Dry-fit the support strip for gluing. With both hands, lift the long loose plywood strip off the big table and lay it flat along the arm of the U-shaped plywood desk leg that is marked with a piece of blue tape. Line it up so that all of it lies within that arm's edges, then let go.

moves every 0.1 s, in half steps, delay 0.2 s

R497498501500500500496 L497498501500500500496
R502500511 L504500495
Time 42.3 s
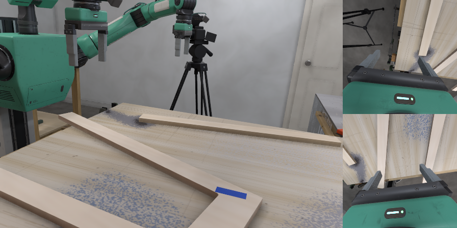C517 R448529433499600500465500406110e359489409 L514532559500600500465500406110e460491634

R511506528500500500492 L512504485499500497494
R524512545500498500500 L524512471498498493500
R532518563 L535518460497498490500
R539524577500496500500e554486531 L544524450494498487500
R544532587e562486539 L548530446494496483500
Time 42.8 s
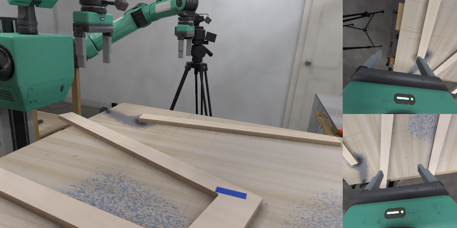C517 R452531440499600500466500406100e362488411 L518534554503600500466501406100e462492631

R544536592501496498500e566492540 L551534444494496481500
R544538592501494498500 L552536443494496481500
R543542589 L550538440493496478500e515516448
R544544587500496500500 L550540442493494478500e513516449
R542546586501494498500 L549542444493494478500e515522450
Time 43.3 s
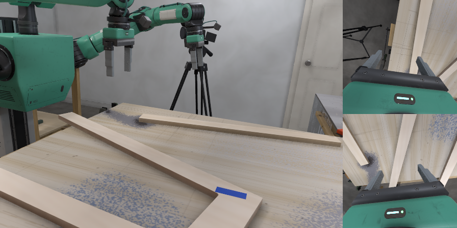C517 R464541464499600500470500405100e378485421 L533543539518598495469501405100e466496618

R542548586501494498500 L549544444491496478500e515528450
R541550584501494498500 L548546446492496476500
R542552582e569522556 L548548447494494476500
R541556579501496498500e568524558 L546548447493494478500
R541558579501494498500e567530560 L546552447493496480500
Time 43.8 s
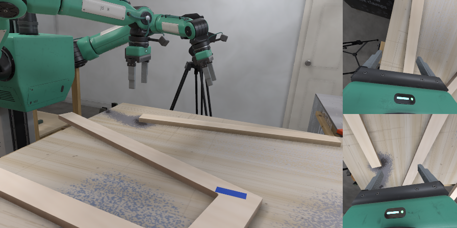C517 R476555487499600500474500403100e397488434 L547556524538592491474501403100e470501606

R539560579e565536561 L545556449494496481500
R538562576500496500500e562540562 L542558450496496483500
R534562568e555542557 L538558455495498485500
R529558558501498498500e547542550 L532556461495498490500
R521550546e536538539 L524548471
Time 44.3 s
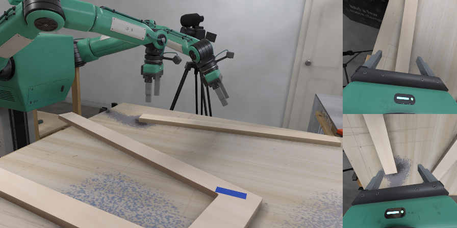C517 R487572508499600500478500402100e413495450 L560571510553584488478500402100e472511591

R515542534e528534532 L515540478
R509530522 L508530486501500498500
R503522514 L503520493
R500512506 L500510496
hold
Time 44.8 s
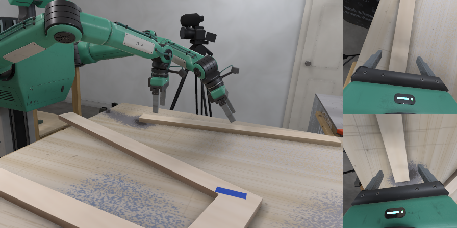C517 R492584518500600500479500402100e422503460 L565583503556582488479500402100e473522580

R498498499
hold
hold
L497498501
hold
R496496500 L495496502
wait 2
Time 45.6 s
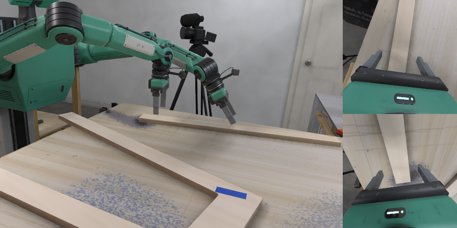C517 R492585519500600500479500402100e423504461 L566584503556582488479500402100e473524579

R496498499
hold
R498502499 L496502500
R498518499 L496516500
R498536499498500499488 L497532501501500498488
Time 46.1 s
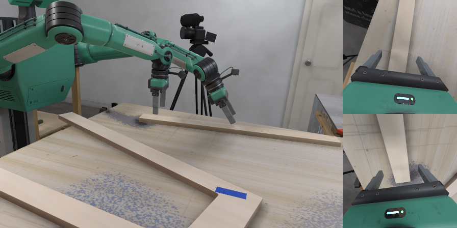C517 R492585519500600500479500402100e422504461 L565584503556582488479500402100e473523579

R498544499 L498540499
R498540499500500500487e511522506 L496536499500500500487
R497530501 L496526500
R497518501 L495514502
R496508499 L497504503
